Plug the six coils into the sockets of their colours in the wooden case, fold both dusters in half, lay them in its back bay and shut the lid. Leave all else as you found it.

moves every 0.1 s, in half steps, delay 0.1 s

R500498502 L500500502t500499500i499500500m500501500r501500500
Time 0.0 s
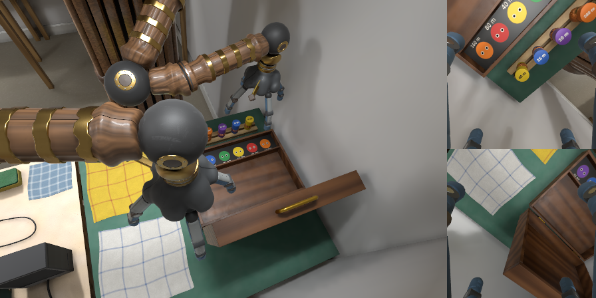C560 R491634289500600500594500534195t500390679i609500679m500609679r391500679e387565297 L548679400500600500406500466195t500610679i610500679m500390679r390500679e452618361

L496496500t500494500i494500500m500506500r506500500
L488492494t500488500i488500500m500512500r512500500
L483490487t500489500i488500500m500512500r512500500
L481490485t500491500i489500500m500511500r511500500
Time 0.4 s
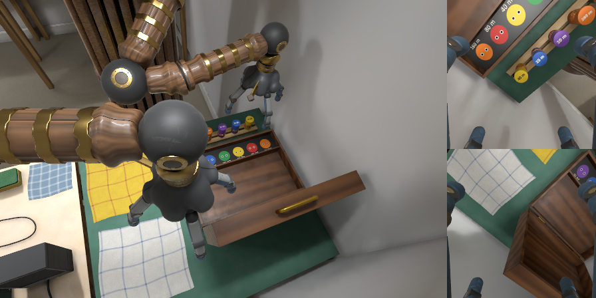C560 R491633289500600500594500534195t500390679i609500679m500609679r391500679e387565297 L546678399500600500406500465181t500601679i601500679m500399679r399500679e451617361

L486492489t500494500i489500500m500511500r511500500
Lt500495500i489500500m500511500r511500500
Lt500495500i489500500m500511500r511500500
L502500502t500493500i489500500m500511500r511500500
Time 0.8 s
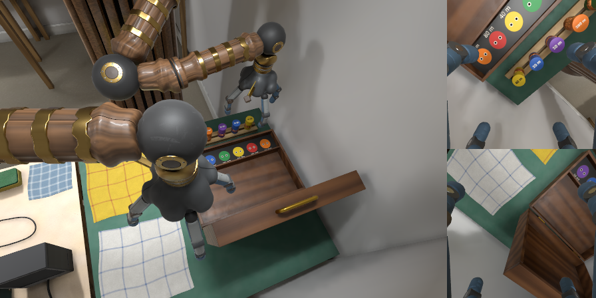C560 R491633289500600500594500534195t500390679i609500679m500609679r391500679e387565297 L544677397500600500406500465159t500592679i587500679m500413679r413500679e446615362

Lt500492500i489500500m500511500r511500500
Lt500491500i488500500m500512500r512500500
R500498504 Lt500491500i488500500m500512500r512500500
R500496504 L500496502t500491500i488500500m500512500r512500500
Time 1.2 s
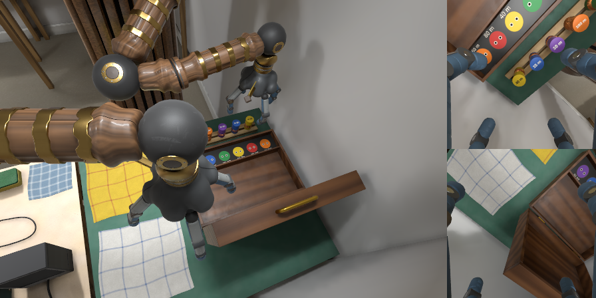C560 R491633289500600500594500534195t500390679i609500679m500609679r391500679e387565297 L544677397500600500406500466133t500581679i572500679m500428679r428500679e446615362

R500486504e504490500 L500488502t500491500i488500500m500512500r512500500e502488498
R500474502e504478500 L500476504t500491500i488500500m500512500r512500500e502474498
R502462502e504468500 L500464504t500490500i488500500m500512500r512500500e502464500
R502454504e504464500 L502454502t500488500i488500500m500512500r512500500e502460498
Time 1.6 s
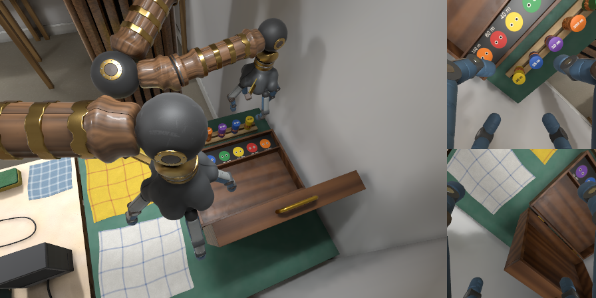C560 R491628289500600500594500534195t500390679i609500679m500609679r391500679e387560297 L544672397500600500406500466107t500569679i558500679m500442679r442500679e447610362

R500454504e504462500 L502454502t500488500i487500500m500513500r513500500e502460498
R500458504e504464500 L500460502t500488500i487500500m500513500r513500500e502460498
R500462502e504466500 L500462502t500487500i487500500m500513500r513500500e500462500
R502464502e504468500 L500464502t500487500i494500500m500506500r506500500e500462500
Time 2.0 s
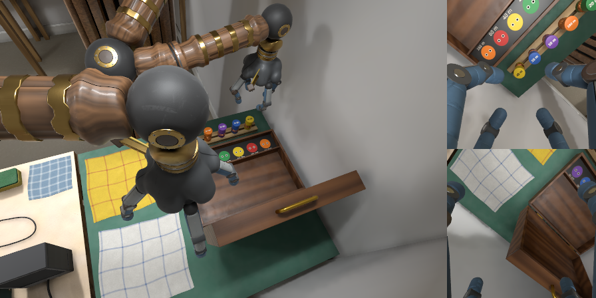C560 R491619289500600500594500534195t500390679i609500679m500609679r391500679e387551297 L544663397500600500406500466076t500553679i543500679m500457679r457500679e447601362

R502464504e504468500 L500466504t500487500i494500500m500506500r506500500e500464500
R500464504e504468500 L500466504t500491499i498500499m500502499r502500499e502464500
R500462504e504468500 L500464504t500493497i486500495m500514495r514500495e502464500
R500464504e504468500 L500464502t500484493i473500488m500527488r527500488e500464500
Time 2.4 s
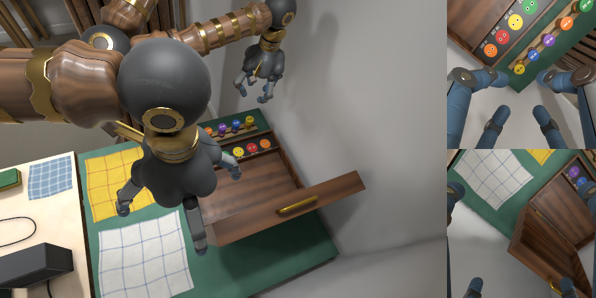C560 R491612289500600500594500534195t500390679i609500679m500609679r391500679e387545297 L544656397500600500406500466059t500541679i538500679m500462679r462500679e447595362

R502464504e504468500 L500464502t500476488i463500479m500537479r537500479e500464500
R500464502e504468500 L500466502t500501503i510500504m500490504r490500504e502464500
R500464502e504470500 L502466502t500505503i511500506m500489506r489500506e502466500
R500464504e504468500 L502464502t500514508i525499512m500476512r475499512e502464500
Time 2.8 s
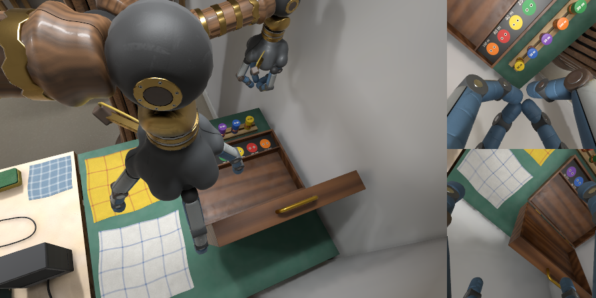C560 R491604289500600500594500534195t500390679i609500679m500609679r391500679e387536297 L544647397500600500406500466036t500531676i524500674m500476674r476500674e447586362

R502462504e504466500 L500464504e500462500
R502462504e504468500 L500464504e500464500
R500464504e504470500 L500464504e500464500
R500464502e504468500 L500464502e500464500
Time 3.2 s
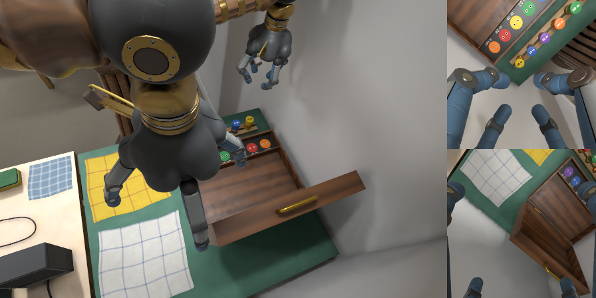C560 R491596290500600500594500534195t500390679i609500679m500609679r391500679e387528297 L544639397500600500406500466053t500537679i536500679m500464679r464500679e447578362

R500466502e504468500 L500468502m500499500e500464500
R500470504e504472500 L502472502e500466502
R502480504e504478500 L502480504e500472504
L500492504
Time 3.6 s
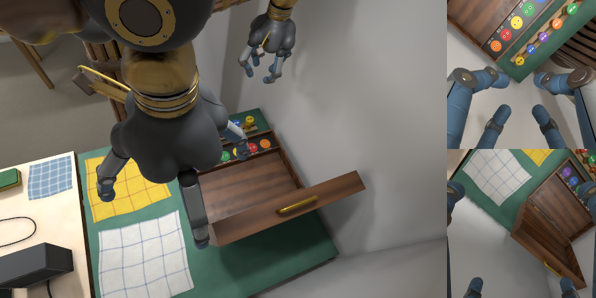C560 R491590290500600500594500534195t500390679i609500679m500609679r391500679e387523297 L544634397500600500406500465054t500537679i537500679m500463679r463500679e447573362

hold
hold
hold
hold
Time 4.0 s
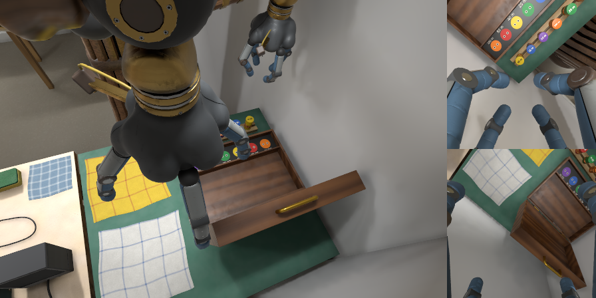C560 R491590289500600500594500534195t500390679i609500679m500609679r391500679e387521297 L544633397500600500406500465054t500537679i537500679m500463679r463500679e446571362

R502500496508500490500t500503500i497500500m500497500r503500500 L508506488496512498500
R508504488517500477500t500509500i491500500m500491500r509500500 L517516471492526494500
R511510478525502465500t500512500i488500500m500488500r512500500 L524522455490540490500
R511512470530504457500t500510500i489500500m500489500r511500500e448582508 L526524447487548487500
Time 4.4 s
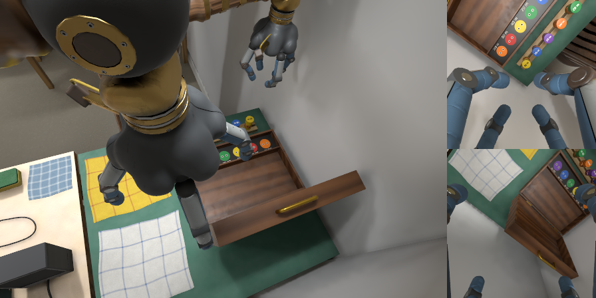C560 R494591287515598512593482533182t500399679i601500679m500601679r399500679e381530297 L547637391504600496402503483054t500537679i537500679m500463679r463500679e445575365

R511514468530504453500t500507500i489500500m500489500r511500500 L526522445485552485500
R515514473528504449500t500505500i489500500m500489500r511500500 L526520447485552485500
R515516477526506447500t500505500i489500500m500489500r511500500 L526518449487552485500
R515516477526508449500t500506500i489500500m500489500r511500500e466614537 L526516451489554488500
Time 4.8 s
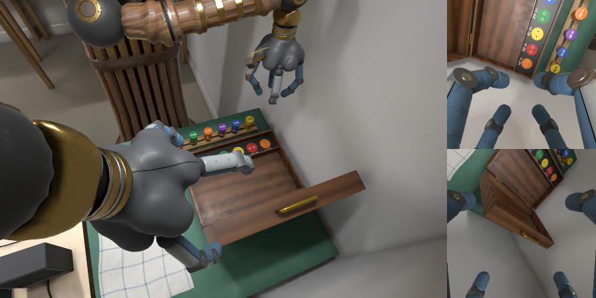C560 R498594281548582532580444522160t500408679i587500679m500587679r413500679e370552301 L553641378510598483403513521054t500537679i537500679m500463679r463500679e445585372

R515518479524510449500t500508500i489500500m500489500r511500500e478610541 L524512453489556488500
R517520479522512447500t500508500i489500500m500489500r511500500e486612547 L524510453491554488500
R515520481520514447500t500509500i489500500m500489500r511500500 L522508455493554486500
R513520483518516449500t500509500i489500500m500489500r511500500 L520508457497556488500
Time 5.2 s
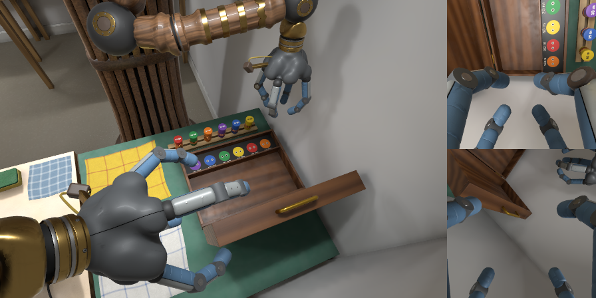C560 R502597276577551539554416504137t500417679i574500679m500574679r426500679e365576312 L558644367510596474422524557054t500537679i537500679m500463679r463500679e449596379

R515518487518518451500t500509500i495500500m500495500r505500500 L520506457499556488500
R514520489518518451500t500509500i495500500m500495500r505500500 L522504459501556488500
R512520491516522453500t500509500e525594571 L522504463502556488500
R512520493514524453500t500502499i495500499m500495499r505500499e529588575 L521504465506554488500
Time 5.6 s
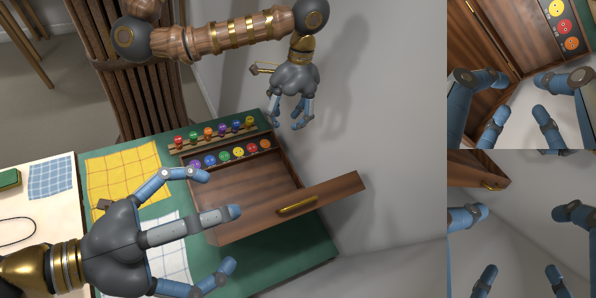C560 R505600272592519533524404489121t500428679i568500679m500568679r432500679e367593323 L562645358507596472450528582054t500537679i537500679m500463679r463500679e456604385

R510520494514526455500t500515497i476500495m500476495r524500495e535584580 L519504467508554488500
R508522498514528457500t500504500i499500500m500499500r501500500e541578584 L519504471512552489500e542516500
R506520500514530461500i505500501m500505501r495500501 L519504473515552487500e525492477
R504520502514530463500 L519504475515552485500e523498487
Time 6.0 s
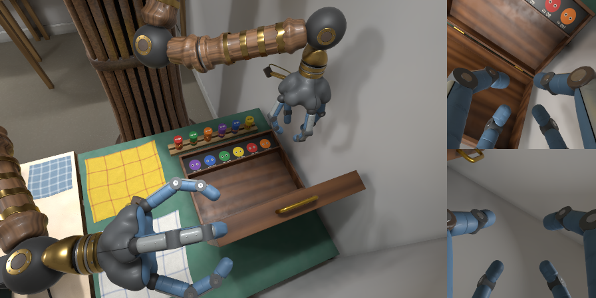C560 R507604270598481511484404476105t500436679i560500678m500560678r440500678e375615346 L567646350505598480495520598054t500537679i537500679m500463679r463500679e467611387

R502520504515532465500 L517504479517550483500e530518511
R500518508515532469500 L517504483519548483500e533526525
R496516512515532473500 L513504487521548481500e531526529
R493518514515534477500 L508504490523548481500
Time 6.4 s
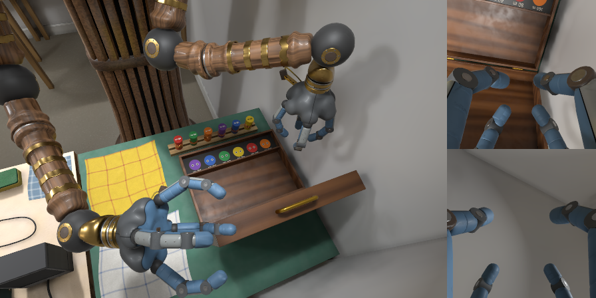C560 R506607269591461489459413473111t500435679i565500679m500565679r435500679e381624360 L570647346511599490529506595054t500537679i537500679m500463679r463500679e472614390

R487518513517534481500 L504506496525546481500
R483518515519532483500 L500506500525544479500
R479518519519530487500 L492506504525544479500
R475520523518530491500 L488508507525544477500e512530559
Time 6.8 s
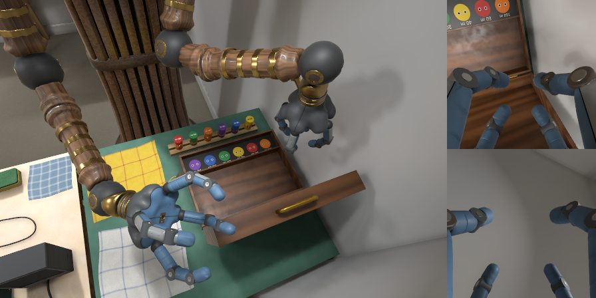C560 R502612271578453459441424474111t500435679i565500679m500566679r435500679e388633385 L571649346526596505563479575054t500537679i537500679m500463679r463500679e478623402

R467522527522528493500 L484512511523544475500e515536577
R461522530522526495500 L479516517521544477500e526540593
R463520530518522499500 L479516521513532483500
R469518525514514503500 L483516521504520490500
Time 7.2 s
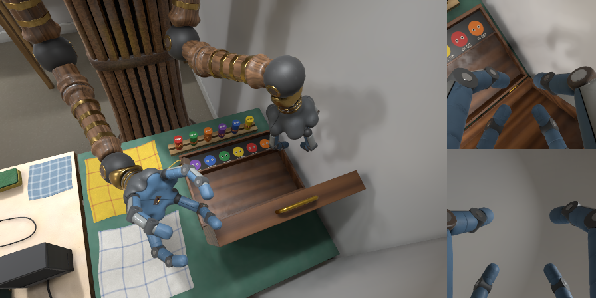C560 R495617275568458440434429475111t500435679i565500679m500566679r435500679e389635401 L568651348543590509576458550054t500537679i537500679m500463679r463500679e481629417

R473516521512510502500 L483516519500516496500
R473518519510510502500 L483516517500514498500
R471518521510510502500 L485514517500514496500
R467518523510508504500 L483516521498512500500
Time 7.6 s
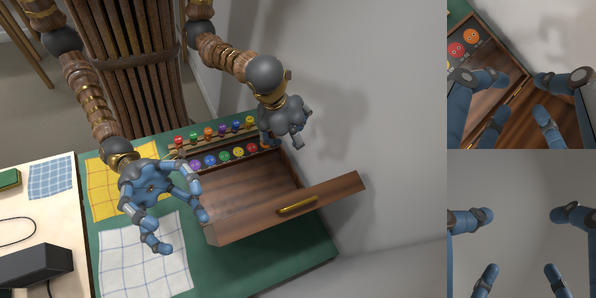C560 R489622279564466431434429474111t500435679i565500679m500566679r435500679e390635415 L565655351549587504579454540054t500537679i537500679m500463679r463500679e493634436

R465524527508504508500 L477518529492504506500e599496578
R461530528506502510500 L472520537488498511500e577492575
R459530528506500510500 L468522537485498515500e553490572
R457532528505498512500 L467522535483496517500
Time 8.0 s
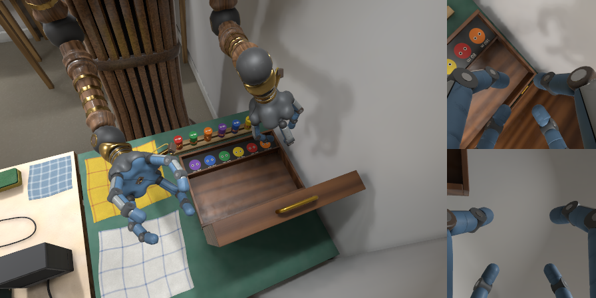C560 R480629285564476427439426471111t500435679i565500679m500566679r435500679e387634428 L559660358546589495582460541054t500537679i537500679m500463679r463500679e518633458

R447538534503494516500 L456526540477486523500
R438546545501490520500 L444530548471476529500
R434548551501486524500 L438530551471466533500
R436544553501484526500 L436528547471460535500
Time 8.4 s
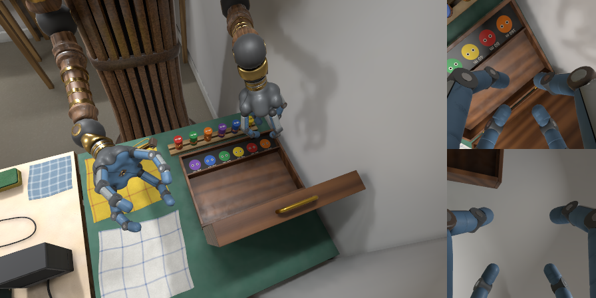C560 R470638292570485430451420467111t500435679i565500679m500566679r435500679e381633435 L549666366534593485580480556054t500537679i537500679m500463679r463500679e524630474

R438542549503482526500 L436524539473458533500
R442540548505480528500 L437524533475456531500
R444538546505480530500 L439524527479454529500
R444536544505480530500 L439522525481452529500
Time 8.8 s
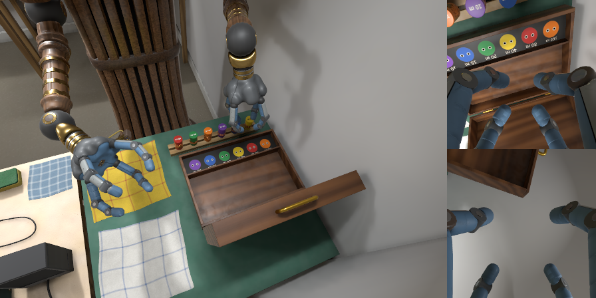C560 R457648303580503441474412460111t500435679i565500679m500566679r435500679e372630443 L536672374520595474560510580054t500537679i537500679m500463679r463500679e522624492

R444534544507478532500 L437520523483450527500
R446534546509478534500 L437520523487450525500
R448532544510478536500 L435522519489450526500
R450532542510478538500 L435522517491450524500e461492524
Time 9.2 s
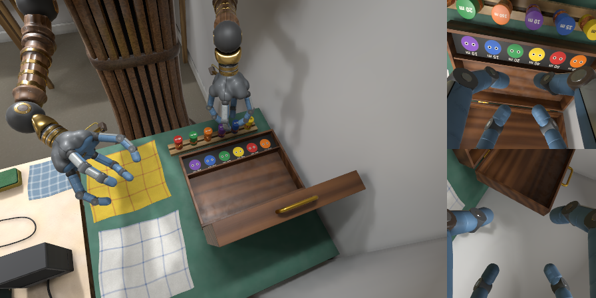C560 R445656313585526454502411454111t500435679i565500679m500566679r435500679e365628447 L522677378512594469522528593054t500537679i537500679m500463679r463500679e513621503

R452530542510478540500 L435522513495450522500
R454530542512478543500 L438522509497448522500
R454530540514480545500 L438522505501448522500
R454530538514480545500 L436522503505448520500
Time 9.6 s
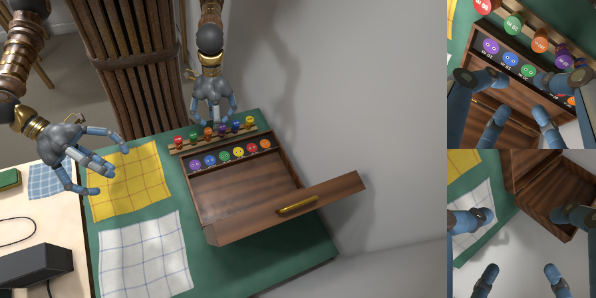C560 R434664323578555470536421450111t500435679i565500679m500566679r435500679e360627446 L507682380509595469480532592054t500537679i537500679m500463679r463500679e503621506

R456528538514480545500 L436520499507448520500
R460528540514480547500 L438522497511448518500
R460528540514482547500 L438520491513448517500
R460528540516482547500 L438520491517448517500
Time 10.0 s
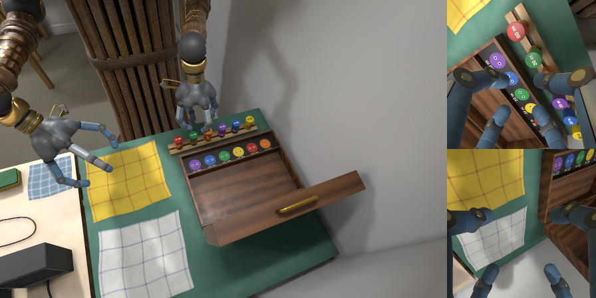C560 R423672331558581486566444451111t500435679i565500679m500566679r435500679e357627442 L493687380506597478441521578054t500537679i537500679m500463679r463500679e493624500

R460526540516482549500 L438520489519450515500
R462524540516484551500 L438520487521450513500
R466522539514486545500 L446516488520456509500
R475516533512488537500 L458512490518466507500
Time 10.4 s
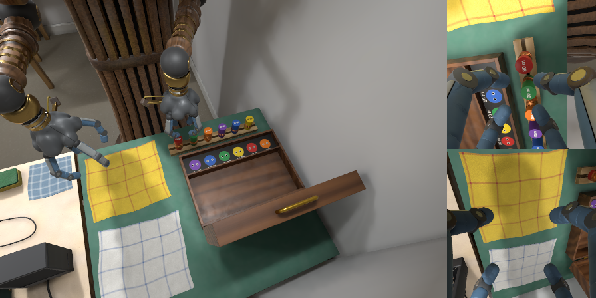C560 R411679341523597501587480456111t500435679i565500679m500566679r435500679e355629435 L479692377502600496413504548054t500537679i537500679m500463679r463500679e486630484

R487508521509492522500 L476506497510482504500
L494500500504494502500
hold
hold
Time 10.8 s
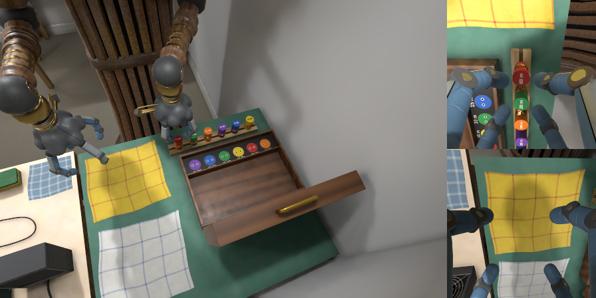C560 R408680343513599505590490458111t500435679i565500679m500566679r435500679e356630432 L475693376501600501409500541054t500537679i537500679m500463679r463500679e486631479

L500500504
hold
hold
R502498504 L500498504
hold
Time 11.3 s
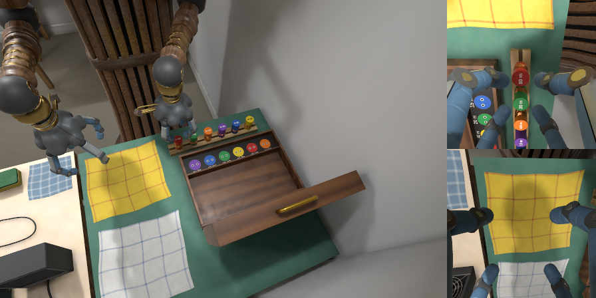C560 R409680343513599505590490458111t500435679i565500679m500566679r435500679e356630432 L475693377500600501409500541054t500537679i537500679m500463679r463500679e486631479

hold
hold
L502522502t500495500i496500500m500505500r504500500
L502546502498500502500t500494500i495500500r505500500
L504566500t500494500i495500500m500505500r505500500
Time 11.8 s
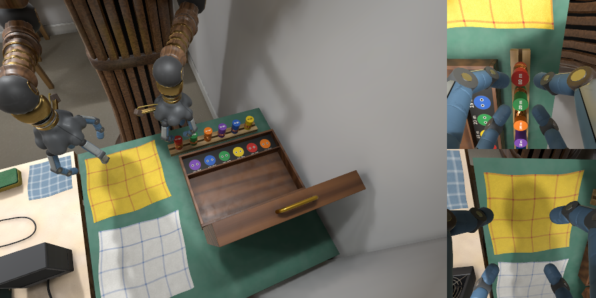C560 R409680343513599505590490458111t500435679i565500679m500566679r435500679e356630432 L475694377500600501409500541053t500536679i536500679m500464679r464500679e486631479

L504574500t500494500i495500500m500506500r505500500
L502570502t500494500i495500500m500505500r505500500
L502556502t500494500i495500500m500506500r505500500
L500530502t500494500i495500500m500506500r505500500
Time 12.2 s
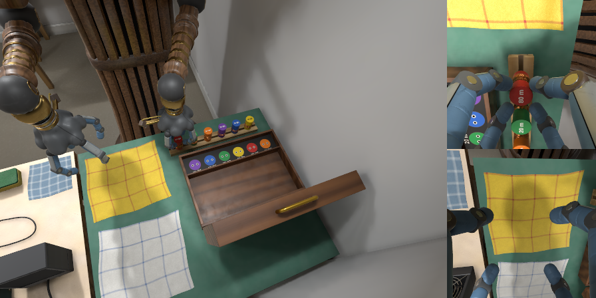C560 R409680343513599505590490458111t500435679i565500679m500566679r435500679e356630432 L476710377500600501409499541037t500528679i530500679m500471679r470500679e485631480

L500508502t500494500i495500500m500506500r505500500
Lt500499500i494500500m500501500r505500500
Lt500500499i499500500m500501499r506500500
Li500500499r506500500
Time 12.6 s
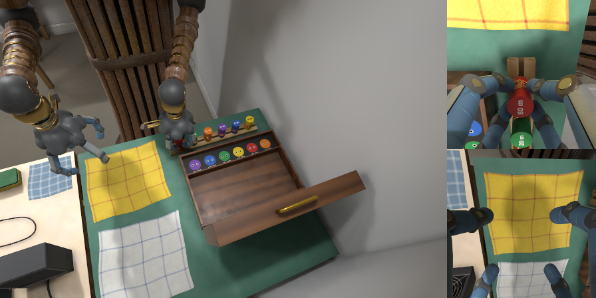C560 R409680343513599505590490458111t500435679i565500679m500566679r435500679e356630432 L476714376500600500409500541031t500524680i526500680m500474680r476500680e485631480

Lt500484493i480500489m500522489r518500490
Lt500472484i462500475m500538476r534500476
L500496502t500473484i461500474m500538475r534500474
L500476502r533500476
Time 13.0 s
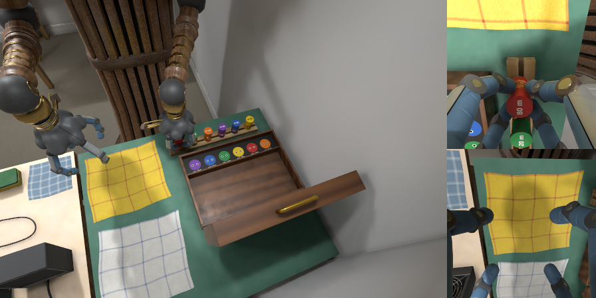C560 R409680343513599505590490458111t500435679i565500679m500566679r435500679e356630432 L476713377500600500409500541025t500521678i525500679m499476679r479500678e485631480

L500452502
L502428502m501538476
L506412502t500473483i460501473m502540473r535500475
L524412501t500470480i456501468m502544468r539500470
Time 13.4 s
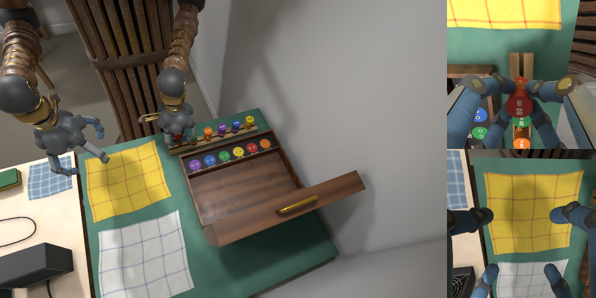C560 R409680343513599505590490458111t500435679i565500679m500566679r435500679e356630432 L476699376499600499409500541025t500521678i525500679m499476679r479500678e485631481

L550424502t500467477i452501463m502547464r543500465
L576454501t500466476i451500461m502549462r544500463
L594482500
L604496500
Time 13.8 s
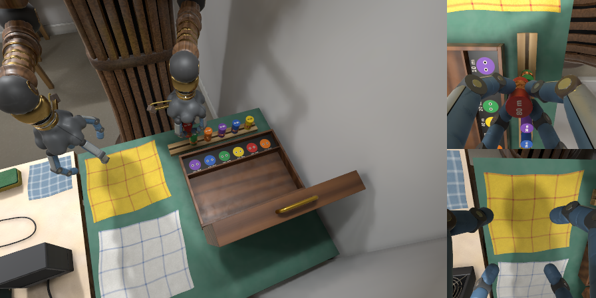C560 R409680343513599505590490458111t500435679i565500679m500566679r435500679e356630432 L488688377499600499409500541025t500521678i525500679m499476679r480500678e485631480

L604498502
L602498502
L602500500
L602500500
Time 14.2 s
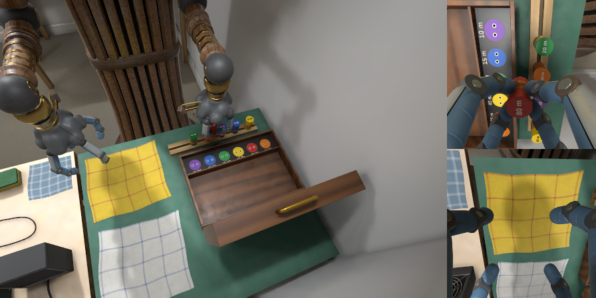C560 R409680343513599505590490458111t500435679i565500679m500566679r435500679e356630432 L514688377499600500409499541025t500520678i525500679m499476679r480500678e486632476

L602498502
L600498500
L600500502
L600502502
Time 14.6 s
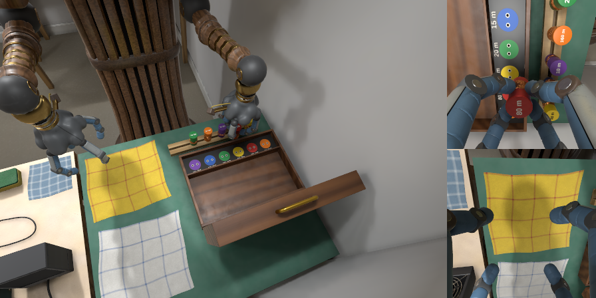C560 R409680343513599505590490458111t500435679i565500679m500566679r435500679e356630432 L536688377499600500409499541025t500520678i525500679m499476679r480500678e489634468

L596512502
L572540501500502498500
L544566500t501467477m503549462
L518570501
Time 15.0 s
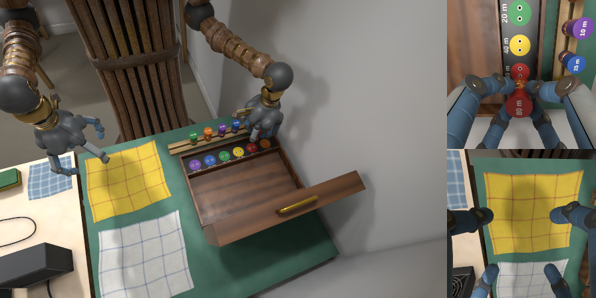C560 R409680343513599505590490458111t500435679i565500679m500566679r435500679e356630432 L551695377499600500409499542025t500520678i525500679m500476679r480500678e493635462

L502558502
L496534504
hold
Lt501469479i453500464m504546465r542499467
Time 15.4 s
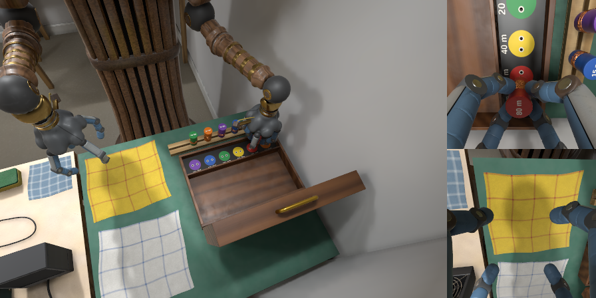C560 R409680343513599505590490458111t500435679i565500679m500566679r435500679e356630432 L553705377499600500409499542025t500521678i525500679m500476679r480500678e493635462

R500500502 Lt501474483i459500471m504540472r535499474
Lt501476485i461500474m504537475r532499477
Lt501476485
L500498500t501476485
hold
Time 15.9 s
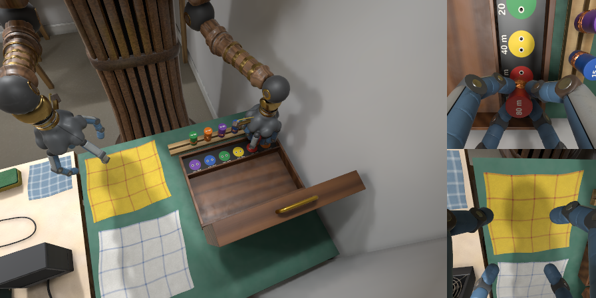C560 R409680343513599505590490458111t500435679i565500679m500566679r435500679e356630432 L553705377500600500409500542025t500521678i525500679m500476679r479500678e493635462

L500498500
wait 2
L498498502
L498500502
L496506504500502500500
L496510504500504500500t501476486i460499473r532500478
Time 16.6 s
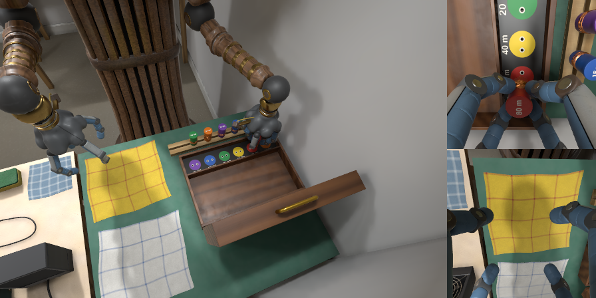C560 R409680343513599505590490458111t500435679i565500679m500566679r435500679e356630432 L552705377500600500409500542025t500521678i525500679m500476679r479500678e493635462

L496508504
L496508504498504500500
L496510502
L498510502
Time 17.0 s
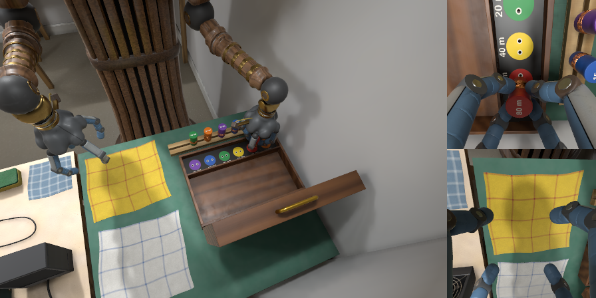C560 R409680343513599505590490458111t500435679i565500679m500566679r435500679e356630432 L552707377500600500410500544025t500521678i525500679m500476679r479500678e492635463

L500510502
L500510502t501476486
L498512502t501474484i458499470m504540473r534499476
L498514502t501471481i454499465m504544468r538499471
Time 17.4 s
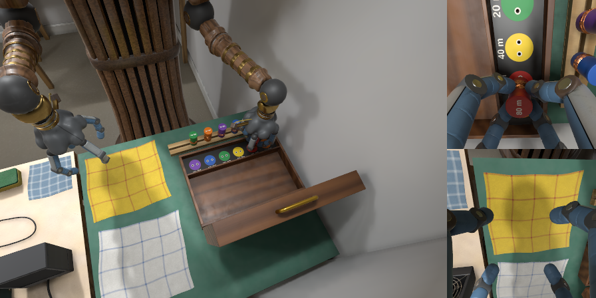C560 R409680344513599505590490458111t500435679i565500679m500566679r435500679e356629432 L552709377500600499411500545025t500521678i525500679m500476679r479500678e492635463

L498516502t501468479i450499460m504547464r541500467
L498518502t501467477i449499457m504549461r543500464
L498518502t501467477r543500465
L500518502t501467477i450499459m504548462
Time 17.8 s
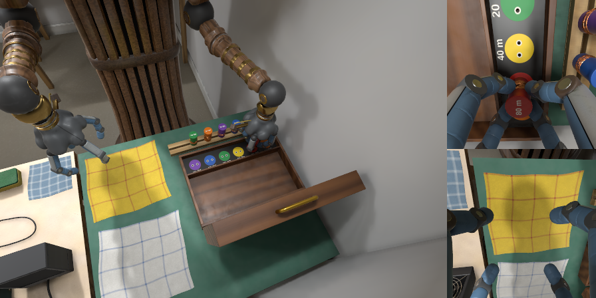C560 R409680344513599505590490458111t500435679i565500679m500566679r435500679e356630432 L552711377500600499410500545025t500520678i525500679m500476679r480500677e492635463

L500520502t501468478i450499460
L498524502t500466476i451500462m500549462r544500464
L498528502
L498532502
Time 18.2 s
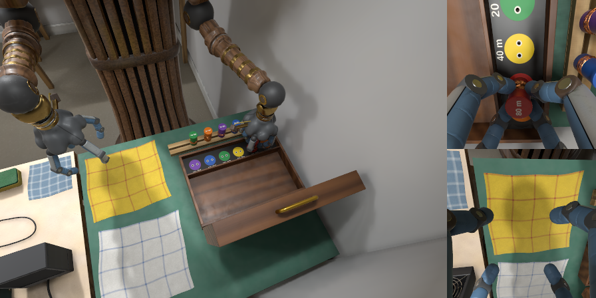C560 R408680344513599505590490458111t500435679i565500679m500566679r435500679e356629432 L552712377500600499410500545024t500520678i524500678m500476678r480500677e492635463

L502502500500500500500
L500500500
hold
hold
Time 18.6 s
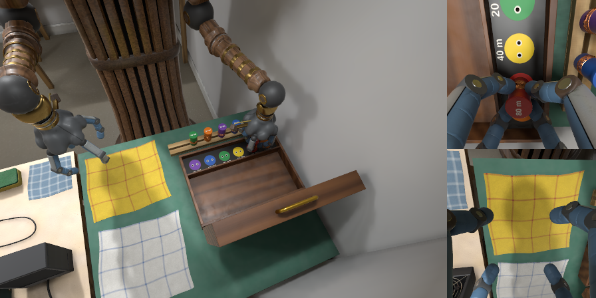C560 R409680344513599505590490458111t500435679i565500679m500566679r435500679e356630432 L552712377500600499411500545024t500520678i524499678m499476679r480500678e492635463

L500502500500500500500
hold
L498502500t500471480i457501469m501543469r539500470
Lt500487493i480500490m500520490r518500490
